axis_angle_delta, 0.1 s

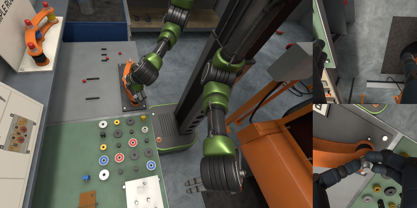R 359 91 63, -3 5 -100, -54 84 6, 10, tips 0 -14 127, 12 9 129, -12 16 131. L 161 541 130, 3 8 -100, -100 7 -2, 126, tips 0 75 145, 12 -74 147, -12 -74 147. Base. Camera 419 519 702, -21 -49 -84, -97 20 12

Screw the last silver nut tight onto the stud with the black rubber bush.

right position: 0.3 0.2 0.1; rotation: -0.10 -0.10 0.99 5.1; gripper: 1.3; thumb: 0.0 -0.2 0.0; index: 0.0 0.2 0.0; middle: 0.0 0.2 0.0
left position: 0.0 0.0 0.0; rotation: -0.82 0.57 -0.03 0.1
base: 0.0 0.0 0.0
